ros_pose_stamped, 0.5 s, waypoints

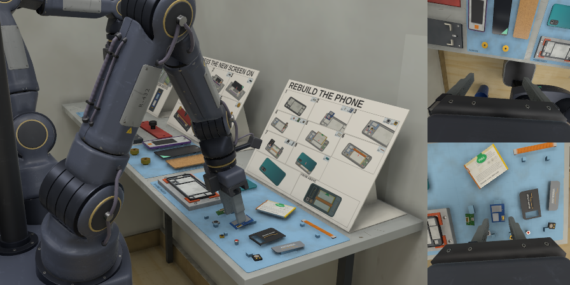R 411 -157 34, 24 -6 -97, -9 -100 4, 44. L 355 345 241, 0 0 -100, 0 -100 0, 110. Base. Camera -146 -949 515, 51 80 -31, 85 -53 0
right_pose: {position: {x: 0.4112, y: -0.1574, z: 0.0337}, orientation: {x: 0.991, y: -0.040, z: 0.122, w: 0.027}}
right_gripper: {position: 0.0439}
left_pose: {position: {x: 0.3550, y: 0.3452, z: 0.2411}, orientation: {x: 1.000, y: 0.000, z: -0.001, w: 0.000}}
left_gripper: {position: 0.1100}
base: {forward: 0.0000, left: 0.0000, turn_left: 0.000}

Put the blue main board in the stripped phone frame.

right_pose: {position: {x: 0.4159, y: -0.1576, z: 0.0143}, orientation: {x: 0.990, y: -0.054, z: 0.124, w: 0.026}}
left_pose: {position: {x: 0.3553, y: 0.3452, z: 0.2410}, orientation: {x: 1.000, y: 0.000, z: 0.000, w: 0.000}}
base: {forward: 0.0001, left: 0.0002, turn_left: 0.000}
